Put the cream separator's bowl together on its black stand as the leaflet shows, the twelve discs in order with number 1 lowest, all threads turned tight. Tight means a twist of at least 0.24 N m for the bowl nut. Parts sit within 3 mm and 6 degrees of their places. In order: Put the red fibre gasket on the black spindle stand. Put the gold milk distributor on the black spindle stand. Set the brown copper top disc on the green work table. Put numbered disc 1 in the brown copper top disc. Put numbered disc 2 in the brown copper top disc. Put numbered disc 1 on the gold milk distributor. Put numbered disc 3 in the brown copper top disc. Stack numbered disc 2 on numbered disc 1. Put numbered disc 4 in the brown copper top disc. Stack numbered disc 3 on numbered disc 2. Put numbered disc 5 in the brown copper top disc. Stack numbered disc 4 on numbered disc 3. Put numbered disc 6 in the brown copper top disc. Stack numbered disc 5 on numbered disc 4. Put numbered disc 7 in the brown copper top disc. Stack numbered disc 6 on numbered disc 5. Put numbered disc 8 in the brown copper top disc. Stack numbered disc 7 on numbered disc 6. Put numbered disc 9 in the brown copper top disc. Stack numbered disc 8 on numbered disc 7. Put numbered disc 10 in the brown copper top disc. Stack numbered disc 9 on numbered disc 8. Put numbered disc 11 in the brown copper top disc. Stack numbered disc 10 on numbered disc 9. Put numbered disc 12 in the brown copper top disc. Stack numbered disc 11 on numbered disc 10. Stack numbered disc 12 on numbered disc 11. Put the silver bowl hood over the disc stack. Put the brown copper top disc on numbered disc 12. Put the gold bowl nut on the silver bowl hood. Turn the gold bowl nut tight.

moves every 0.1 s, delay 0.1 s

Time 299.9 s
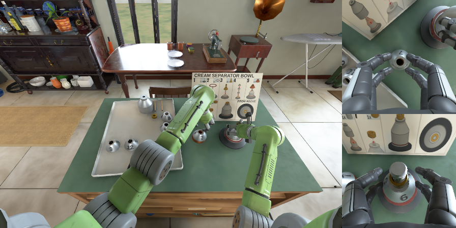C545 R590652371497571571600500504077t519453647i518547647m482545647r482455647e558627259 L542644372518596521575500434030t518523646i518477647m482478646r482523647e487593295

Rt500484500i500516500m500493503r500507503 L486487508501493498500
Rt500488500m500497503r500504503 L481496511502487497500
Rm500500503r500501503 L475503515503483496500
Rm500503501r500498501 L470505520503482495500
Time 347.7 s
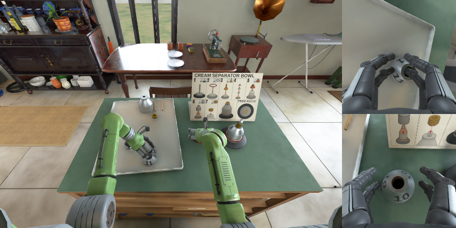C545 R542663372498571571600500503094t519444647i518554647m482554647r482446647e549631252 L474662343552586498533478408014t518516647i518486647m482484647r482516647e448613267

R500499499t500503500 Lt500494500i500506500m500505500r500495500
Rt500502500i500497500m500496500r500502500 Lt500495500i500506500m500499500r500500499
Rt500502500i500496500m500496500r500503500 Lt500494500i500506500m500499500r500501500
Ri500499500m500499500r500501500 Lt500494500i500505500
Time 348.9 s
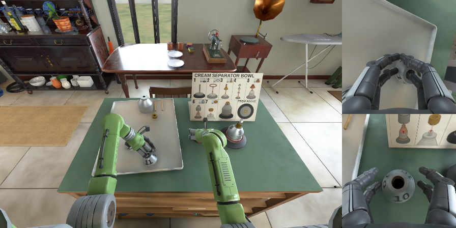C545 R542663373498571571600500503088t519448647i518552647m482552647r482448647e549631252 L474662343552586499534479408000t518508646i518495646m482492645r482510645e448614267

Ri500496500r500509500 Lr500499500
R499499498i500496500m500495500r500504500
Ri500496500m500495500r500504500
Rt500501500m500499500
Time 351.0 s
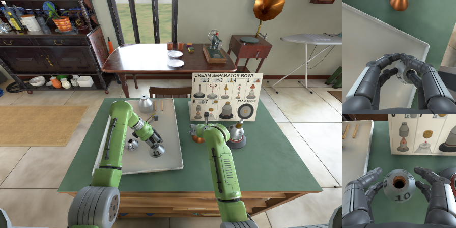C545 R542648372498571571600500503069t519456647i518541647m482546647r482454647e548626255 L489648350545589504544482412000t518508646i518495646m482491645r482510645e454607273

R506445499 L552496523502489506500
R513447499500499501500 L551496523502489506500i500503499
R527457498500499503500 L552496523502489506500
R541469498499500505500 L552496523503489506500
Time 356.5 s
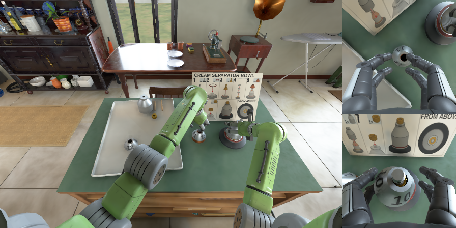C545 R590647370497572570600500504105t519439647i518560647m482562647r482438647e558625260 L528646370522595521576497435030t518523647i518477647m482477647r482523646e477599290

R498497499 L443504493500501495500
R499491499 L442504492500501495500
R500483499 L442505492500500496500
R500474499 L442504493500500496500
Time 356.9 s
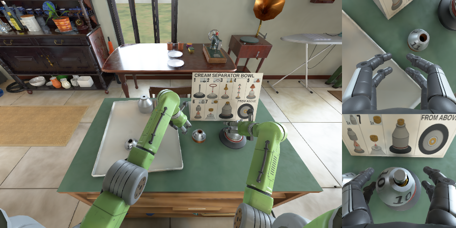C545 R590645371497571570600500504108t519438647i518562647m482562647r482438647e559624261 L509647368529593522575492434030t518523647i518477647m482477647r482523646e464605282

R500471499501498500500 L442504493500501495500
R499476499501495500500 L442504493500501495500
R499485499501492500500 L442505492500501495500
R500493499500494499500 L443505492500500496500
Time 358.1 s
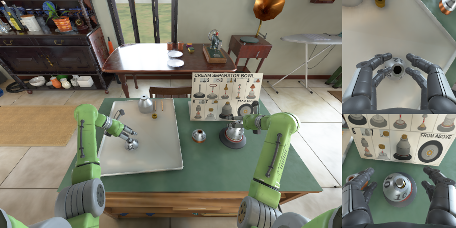C545 R590634371492571570599499512108t519438647i518562647m482562647r482438647e562620264 L445654361548585522570478432030t518523647i518477647m482477647r482523646e440609275

L498503499
hold
hold
Le498520505
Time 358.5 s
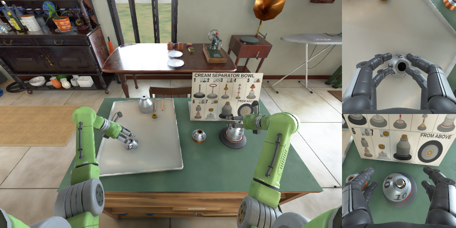C545 R590635370492571570599499512108t519438647i518562647m482562647r482438647e561620264 L443656361547585522571479432030t518523647i518477647m482477647r482523646e439610274

Le498520505
Le498520505
Le498520505
Le498520505
Le498520505
Le498520505
R501500499 L501499499
Le498520505
Le498520505
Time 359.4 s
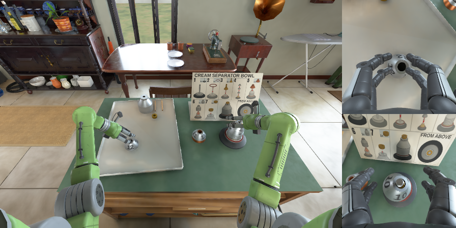C545 R590635371492571570599499512108t519438647i518562647m482562647r482438647e561620264 L444656361547585522571479432030t518523647i518477647m482477647r482523646e439610274

L500500499
Le498520505
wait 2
Rt500506500i500496500m500495500r500504500
Rt500512500i500490500m500490500r500510500
R500499499500500501500t500512500i500490500m500489500r500511500
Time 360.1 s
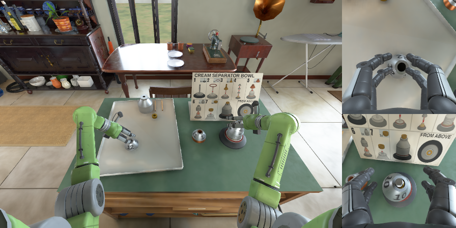C545 R590635371492571570599499512103t519441647i518560647m482560647r482440647e561620264 L444656361547585522571479432030t518523647i518477647m482477647r482523646e439610274

Ri500490500m500489500r500511500
Rt500504500i500490500m500489500r500511500
Rt500503500i500489500m500489500r500511500
Rt500505500i500489500m500488500r500511500
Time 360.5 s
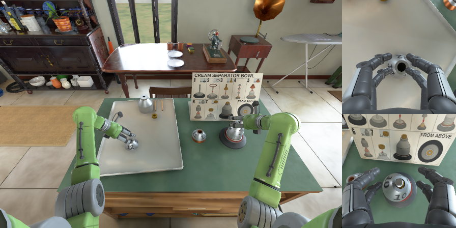C545 R590635371491571570599500512079t519451647i518547647m482546647r482454647e561620264 L444656361547585522571479432030t518523647i518477647m482477647r482523646e439610274

Rt500507500i500489500m500488500r500512500
Rt500508500i500488500m500488500r500512500
Rt500508500i500490500m500495500r500506500
Rt500511500i500494500m500495500r500506500
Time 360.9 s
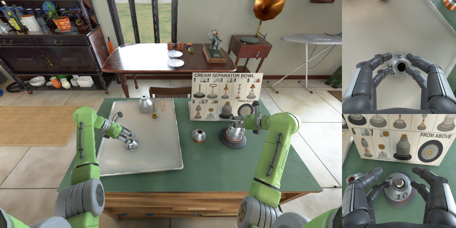C545 R590635371491571570599500512058t519460647i518533647m482533647r482467647e562620264 L444656361547585522571479432030t518523647i518477647m482477647r482523646e439610274

Rt500505499i500498499m500498499r500502499
Rt500501499i500494498m500493498r500508498
Rt500499499i500494498m500492498r500508498
hold
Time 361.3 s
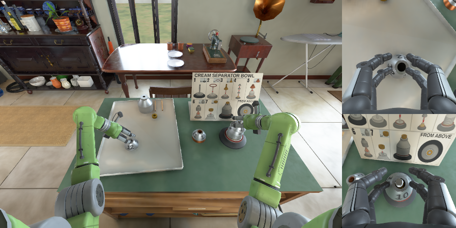C545 R590635371491571570599500512045t519466646i518527646m482531646r482469646e562620264 L444656361547585522571479432030t518523647i518477647m482477647r482523646e439610274

hold
R499499499r500507499
R498499499
hold
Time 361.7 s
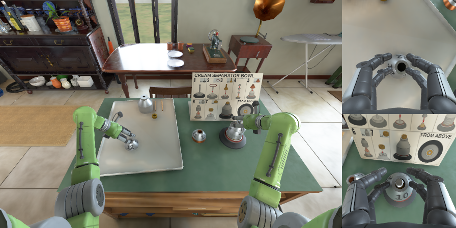C545 R590634371491571570599500512042t519466646i518524645m482531646r482470646e561620264 L444656361547585522571479432030t518523647i518477647m482477647r482523646e439610274

R498500498
R498500499
R498499499t500503500i500497500m500492499r500507499
R498499499t500504500m500495500
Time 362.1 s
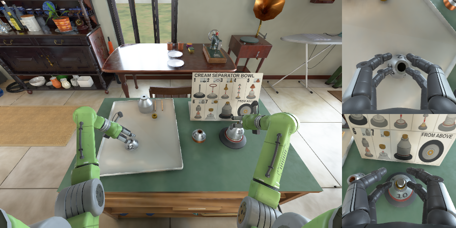C545 R589635371491571570599500512041t519466646i518523645m482524645r482476645e561620264 L444656361547585522571479432030t518523647i518477647m482477647r482523646e439610274

Rt500501501i500505502m500504502r500496501
Rt500504501
hold
Ri500502500m500502500
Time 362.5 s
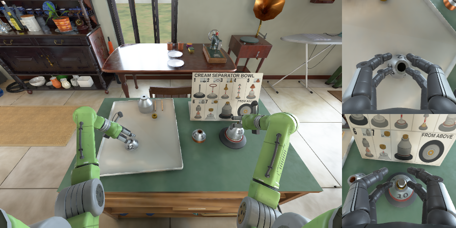C545 R589635370491571570599500512040t519471647i518527647m482527647r482473646e561620264 L444656361547585522571479432030t518523647i518477647m482477647r482523646e439610274

hold
Rt500498500i500503500m500503500r500497500 L500500499t500497500i500503500m500503500r500498500
Rt500492500i500508500m500508500r500492500 L499504502t500495500i500506500m500505500r500495500
Rt500487500i500513500m500513500r500487500 L499509505t500495500m500505500
Rt500484500i500517500m500517500r500483500 L498513509t500495500i500506500m500505500r500495500
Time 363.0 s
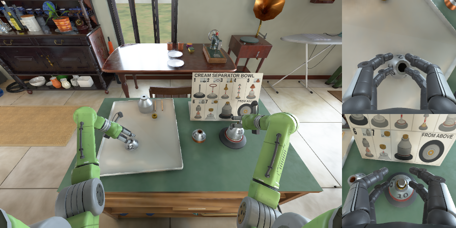C545 R589635371491571570599500512054t519465647i518534647m482535647r482465646e561620264 L443658362547585522571479432021t518518647i518481647m482481647r482520646e439610276

Rt500483500i500518500m500518500r500482500 L497514511t500495500i500506500m500505500r500495500
Rt500482500i500519500m500518500r500481500 L497509507t500495500i500506500m500505500r500495500
Rt500484500i500518500m500517500r500483500 L499503502500500500500t500495500i500506500m500505500r500495500
Rt500489500 Lt500495500i500506500m500505500r500495500
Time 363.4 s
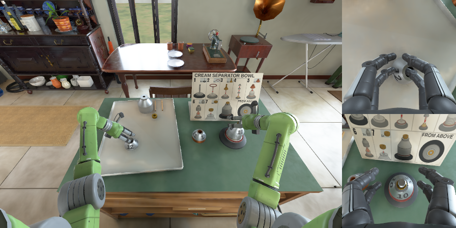C545 R589635370491571570599500512099t519442647i518557647m482557647r482443647e561620263 L443662366547585522570478432008t518512647i518488647m482486647r482515647e438611279

R500497498i500506499m500506499 Lt500495500i500506500m500500499r500499500
R499489498 Lt500495500i500506500
R496480499 L500500499t500499500i500502499m500503499r500497499
R484470500r500499500 Lt500496497i500507496m500510497r500491496
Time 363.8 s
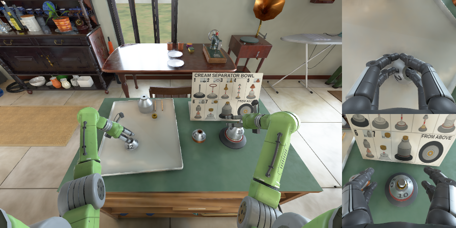C545 R588631370491571570599500512110t519437647i518563647m482562647r482438647e561618264 L443662366547586522570478432000t518507647i518493647m482486646r482515647e438611279

R470466500500501500500 Lt500491495i500515492m500518494r500482493
R456473500500502500500 Lt500485492i500522487m500524488r500476488
R447484501500503500500 Lt500491496i500514493m500512495r500488495
R443492501500503500500 Lt500499500i500503499m500501500r500499500
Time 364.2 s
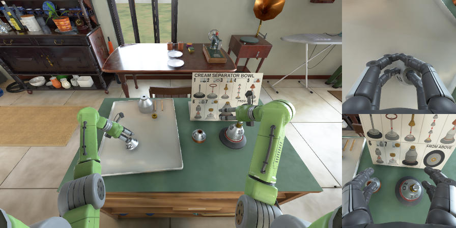C545 R572620371493571570600500509110t519437647i518563646m482563646r482437647e556615264 L443662366547586522570478432000t518506646i518495645m482493645r482508645e438611279

R443494501501503500500 Lt500500499i500501499
R443498501500503500500 Lt500500499
R446504501500503500500
R457521500
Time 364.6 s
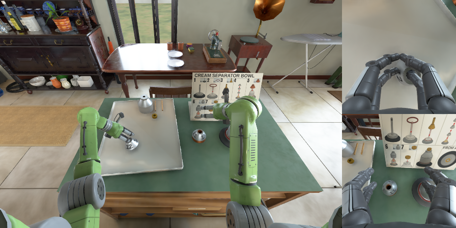C545 R549620372497571571600499504110t519437647i518563646m482563646r482437647e550616262 L443662366547586522570478432000t518508646i518494645m482493645r482510646e438611279

R472539500
R486551499500500501500
R496556499
R501556499 Lt500498499
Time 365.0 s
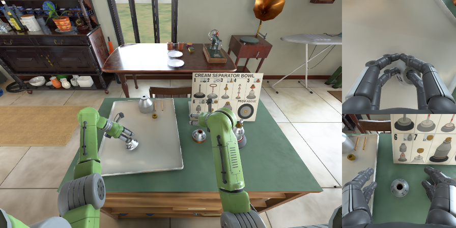C545 R541639372498571570600500504110t519437647i518563646m482563646r482437647e548622257 L443662366547586522570478432000t518508646i518494645m482493645r482510646e438611279

R502553499 Li500503499
R501542498 Lr500498499
R500529498 Lt500498500
R500514499
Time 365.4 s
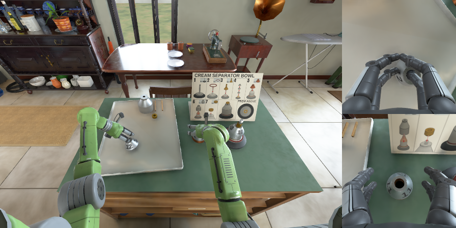C545 R541657372497571570600500504110t519437647i518563646m482563646r482437647e549628253 L443662366547586522570478432000t518508646i518494645m482493645r482510646e438611279

hold
hold
Lt500498499
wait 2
R501504499t500506500i500494500m500495500r500505500
R501509500t500511500i500489500r500511500
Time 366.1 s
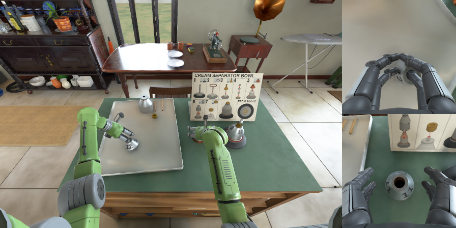C545 R541658372497571571600500504110t519437647i518563646m482562646r482437647e549628252 L443662366547585522570478432000t518507646i518494646m482493645r482510646e438611279

R502512500i500494500m500494500
R501510500t500500499i500495500m500494500r500504499
R501506500t500498500m500495500r500502500
Rt500499500
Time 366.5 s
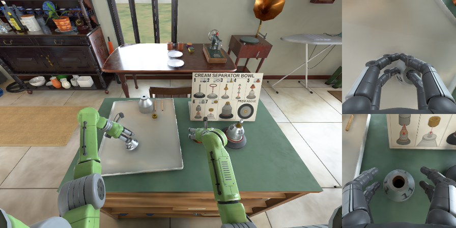C545 R542662373497571571600500504093t519445647i518554646m482555646r482447646e549629252 L443662366547585522570478432000t518507646i518494646m482493645r482510646e438611279

Rt500503500
Rt500502500i500495500m500495500r500504500e500512501
Rt500502500e499512501
Ri500501500m500500501r500499500
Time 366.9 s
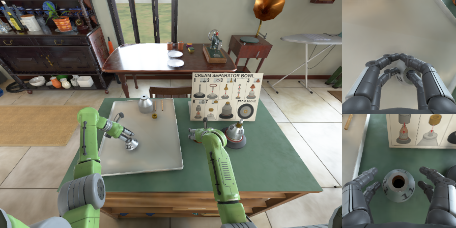C545 R542663373497571571600500504089t519446647i518551646m482551646r482449647e549631252 L443662366547585522570478432000t518507646i518494646m482493645r482510646e438611279

Ri500503500m500502500
Rt500502500i500496500m500496500r500503500
R500500499t500505500m500496500
R499500499t500506500m500495500r500505500
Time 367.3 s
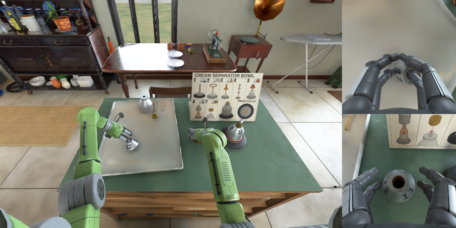C545 R542663373497571571600500504085t519448647i518549646m482549647r482450647e549631253 L443662366547585522570478432000t518507646i518494646m482493645r482510646e438611279

Ri500495500m500495500r500505500
Rr500505500
Rt500502500m500501500r500501500
Rt500503500m500501500r500499500
